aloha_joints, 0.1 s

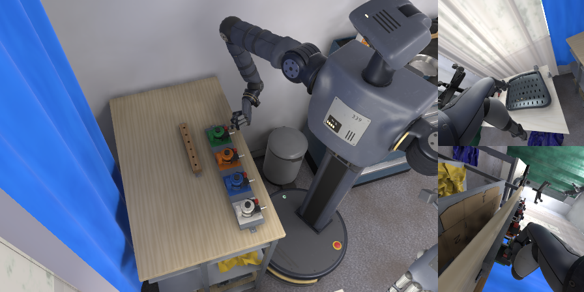R joints 7 84 -113 102 -109 -83 79, 179 -417 46, 91 -25 -32, 26 96 0, 0, tips 21 44 80, 18 45 124, 6 43 75, -10 40 66, -22 38 59. L joints 78 96 -47 134 90 -83 39, 371 365 408, 1 0 -100, -100 0 -1, 96, tips 15 12 123, 21 -106 124, 4 -106 125, -13 -107 122, -28 -104 102. Torso joints 855. Base. Camera 809 237 1199, -38 -43 -82, -75 66 0
[1.368, 1.684, -0.821, 2.335, 1.566, -1.444, 0.686, 1.00, 0.015, 0.012, 0.123, 0.021, -0.106, 0.124, 0.004, -0.106, 0.125, -0.013, -0.107, 0.122, -0.028, -0.104, 0.102, 0.127, 1.459, -1.976, 1.782, -1.903, -1.456, 1.378, 0.00, 0.021, 0.044, 0.080, 0.018, 0.045, 0.124, 0.006, 0.043, 0.075, -0.010, 0.040, 0.066, -0.022, 0.038, 0.059, 0.855, 0.000, 0.000, 0.000]

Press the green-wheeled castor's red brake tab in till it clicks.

[1.365, 1.658, -0.817, 2.329, 1.554, -1.461, 0.697, 1.00, 0.015, 0.012, 0.123, 0.021, -0.106, 0.124, 0.004, -0.106, 0.125, -0.013, -0.107, 0.122, -0.028, -0.104, 0.102, 0.124, 1.455, -1.965, 1.782, -1.888, -1.466, 1.364, 0.00, 0.022, 0.045, 0.081, 0.017, 0.050, 0.125, 0.006, 0.043, 0.075, -0.010, 0.040, 0.067, -0.022, 0.038, 0.059, 0.855, 0.000, 0.000, 0.002]
